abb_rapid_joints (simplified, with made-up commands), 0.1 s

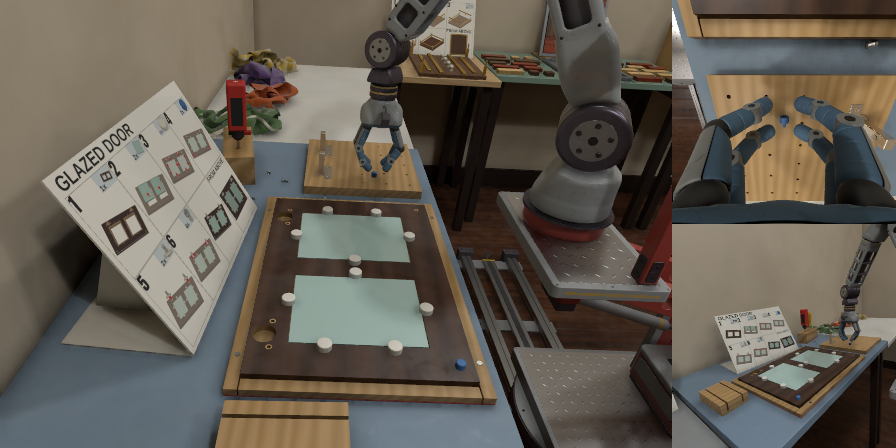R joints 25 20 127 7 35 -33, 679 -163 885, 0 7 -100, 100 3 0, 23, tips 18 -20 147, 18 19 146, -18 19 146, -18 -19 146. Torso joints 367. Base. Camera 800 875 1356, -3 -85 -53, -100 0 5
MoveAbsJ [25.4,20.5,126.8,6.8,34.7,-32.6], v10, fine, tool0;
g_MoveTo 23.1;
Set_thumb [18.4,-19.7,146.7];
Set_index [18.4,19.4,146.4];
Set_middle [-18.4,19.3,146.3];
Set_ring [-18.4,-19.0,146.5];
Set_torso [367.0];
Set_base [0.0,0.0,0.0];

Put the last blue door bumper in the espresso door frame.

MoveAbsJ [25.2,21.1,127.0,6.5,34.0,-32.5], v30, fine, tool0;
Set_thumb [18.4,-19.7,146.2];
Set_index [18.4,18.7,146.6];
Set_middle [-18.4,19.1,146.5];
Set_ring [-18.4,-18.7,146.7];
Set_base [0.0,0.1,0.0];
